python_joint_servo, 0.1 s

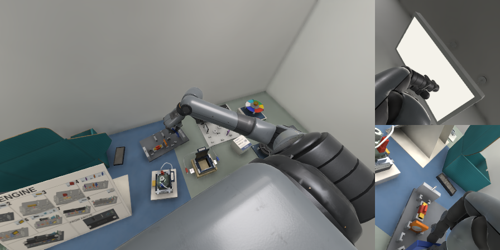R joints 11 48 -27 116 64 -68 -43, 488 -176 987, 12 -9 -99, 20 98 -7, 0, tips 17 36 124, 24 54 125, 6 45 63, -14 43 56. L joints 26 32 40 135 -141 19 -77, 368 298 1714, 26 -60 76, -39 -78 -48, 96, tips 17 13 122, 29 -106 123, 6 -107 125, -18 -107 121. Torso joints 830. Base. Head -30 54. Camera 114 -36 1575, 51 -29 -81, -50 -87 0
right.servo_j([0.190, 0.831, -0.469, 2.026, 1.113, -1.185, -0.752])
right.gripper.move(0.000)
right.move_thumb(0.017, 0.036, 0.124)
right.move_index(0.024, 0.054, 0.125)
right.move_middle(0.006, 0.045, 0.063)
right.move_ring(-0.014, 0.043, 0.056)
left.servo_j([0.460, 0.560, 0.705, 2.350, -2.454, 0.330, -1.336])
left.gripper.move(0.096)
left.move_thumb(0.017, 0.013, 0.122)
left.move_index(0.029, -0.106, 0.123)
left.move_middle(0.006, -0.107, 0.125)
left.move_ring(-0.018, -0.107, 0.121)
torso.move(0.830)
base.move(0.000, 0.000, 0.000)
head.move(-0.524, 0.944)

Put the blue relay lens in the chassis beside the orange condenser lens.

right.servo_j([0.225, 0.750, -0.497, 1.952, 1.078, -1.167, -0.626])
right.move_thumb(0.021, 0.048, 0.120)
right.move_index(0.023, 0.042, 0.120)
right.move_ring(-0.013, 0.043, 0.057)
